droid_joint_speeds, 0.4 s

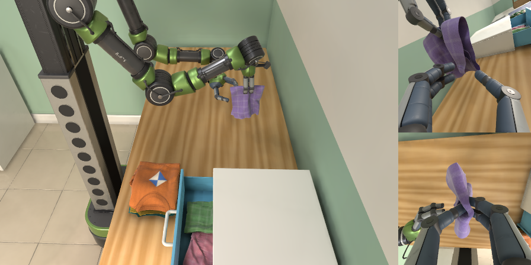R joints -10 28 88 43 -101 110, 624 -45 1053, 8 6 -99, 5 -100 -6, 0, tips 0 -4 141, 12 8 145, -12 8 145. L joints 3 7 80 63 -96 -30, 566 25 974, 51 -85 -12, -75 -37 -56, 36, tips 0 28 146, 12 -26 147, -12 -26 146. Torso joints 723. Base. Camera 470 -1089 1765, -3 74 -67, 100 3 -1

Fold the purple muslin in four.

[0.00, 0.00, 0.00, 0.00, 0.00, 0.00, 1.00, 0.000, 0.000, 0.000, 0.000, 0.000, 0.000, 0.000, 0.000, 0.000, -0.01, -0.07, 0.04, 0.06, 0.12, -0.01, 0.78, 0.000, -0.009, 0.000, 0.000, 0.009, 0.000, 0.000, 0.006, 0.001, 0.000, 0.000, 0.000, 0.000]
